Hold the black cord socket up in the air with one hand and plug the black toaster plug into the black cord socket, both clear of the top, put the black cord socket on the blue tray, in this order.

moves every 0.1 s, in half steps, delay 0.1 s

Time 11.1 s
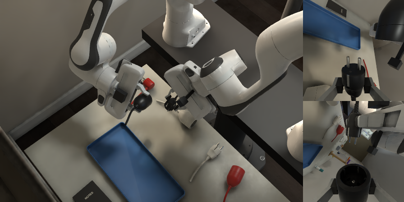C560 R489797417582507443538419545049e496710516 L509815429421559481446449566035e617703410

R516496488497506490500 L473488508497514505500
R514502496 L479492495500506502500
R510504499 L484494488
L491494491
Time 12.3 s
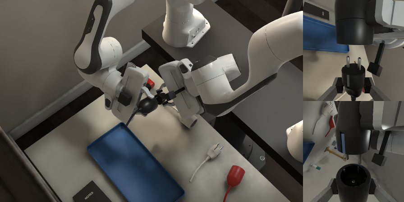C560 R493796413579498439533417545049e496711515 L501811430417554490458449575035e614704409

L488486486
L486486484500502500500
L488486484500502500500
L490486485
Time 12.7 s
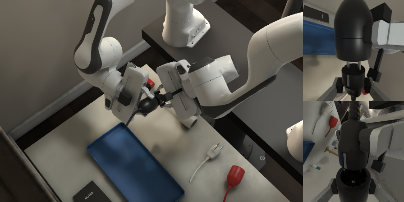C560 R493796413579498439533417545049e496711515 L499808427417555491459450576035e614704408

L490488487
L490492489
L493492493
L495494495
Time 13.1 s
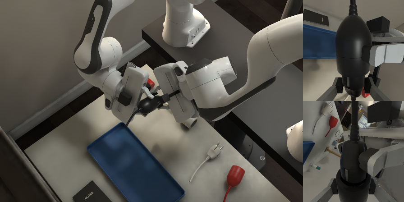C560 R493796413579498439533417545049e496711515 L497806424417555492459450576035e614704407

L497496496
L498498498
hold
hold
L497496496
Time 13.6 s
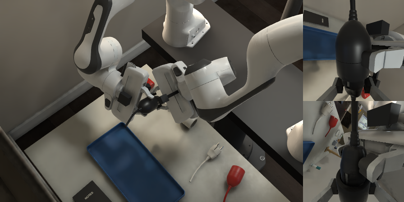C560 R493796413579498439533417545049e496711515 L496805423417555492459450576035e613704407

L495494493
L492490489
L488486484
L485484480
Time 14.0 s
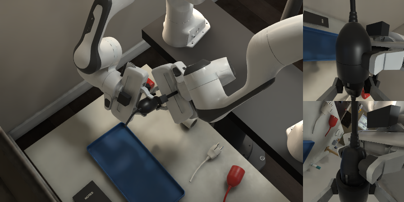C560 R492796413579497439533417545049e496711515 L495804423417555492459450576035e613704407

L485484480
R505506505500498500500 L485484482
L485482480
L484482476
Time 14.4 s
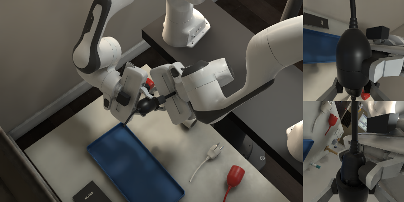C560 R492795413579497438533417546049e496711515 L494803421417556493459450577035e613705406

L482480474
L482480474
R512512510
L490486483
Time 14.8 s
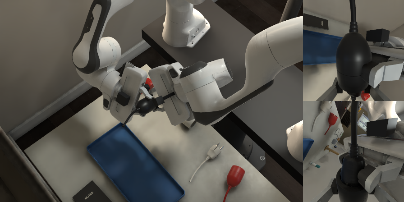C560 R491795412578497438533418546049e496711515 L493802420418557493460450577035e613705406

L494492489
L499498494
L504502501
L505506505
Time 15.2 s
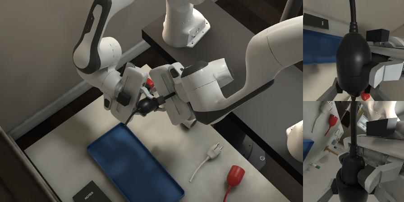C560 R492796413579497439533418546049e496711515 L494802421417556492459450576035e613705406

L507506507
L505504505
hold
L503502504
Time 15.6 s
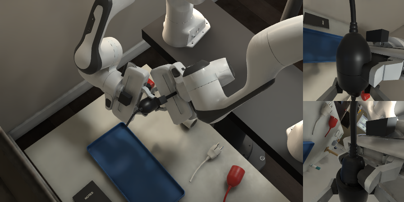C560 R493796414579497439532417546049e496711515 L494803421417555491459450576035e613704406

hold
L503502504500500500517
hold
hold
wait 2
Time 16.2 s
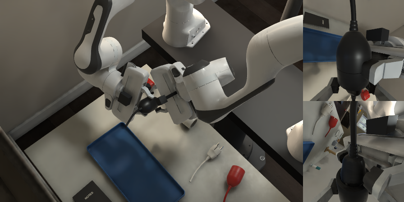C560 R493796414579497439532417546049e496711515 L495804422417555491459450576052e613704406

hold
L512492500
L527482502
R501502496501498504500 L541472504
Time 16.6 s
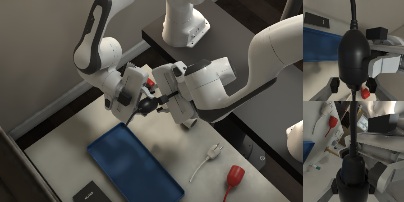C560 R493796414579497439532417546049e496711515 L497802422417555491459450576052e615704407

R499506492503496510500 L549470505500500500506
R495512482507492521500 L553472504
R492518473509490533500 L551474505500500500513
R488528461513484545500 L549478501
